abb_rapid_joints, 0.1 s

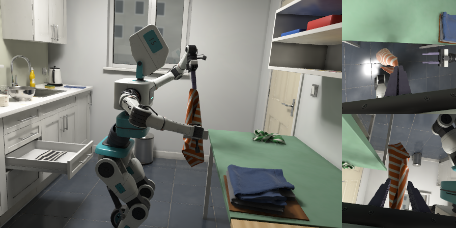R joints 81 71 -98 99 -19 58 -97, 428 -161 917, -1 94 -34, -100 -1 0, 50. L joints 118 37 -68 95 117 -104 79, 412 112 1169, 16 -30 -94, 13 -94 32, 2. Torso joints 286. Base. Camera 365 -1690 1353, -5 98 -20, 100 7 7
T_ROB_R: MoveAbsJ [80.9,70.9,-98.0,99.1,-19.4,58.0,-96.8], vmax, fine, tool0;
T_ROB_R: g_MoveTo 49.6;
T_ROB_L: MoveAbsJ [117.7,37.2,-68.4,94.5,116.8,-104.2,78.8], vmax, fine, tool0;
T_ROB_L: g_MoveTo 1.9;
Set_torso [285.8];
Set_base [0.0,0.0,0.0];

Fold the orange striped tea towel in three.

T_ROB_R: MoveAbsJ [80.8,70.0,-98.2,98.0,-19.8,58.5,-97.0], vmax, fine, tool0;
T_ROB_L: MoveAbsJ [120.3,35.6,-72.5,93.4,118.0,-104.7,70.5], vmax, fine, tool0;
T_ROB_L: g_MoveTo 0.0;
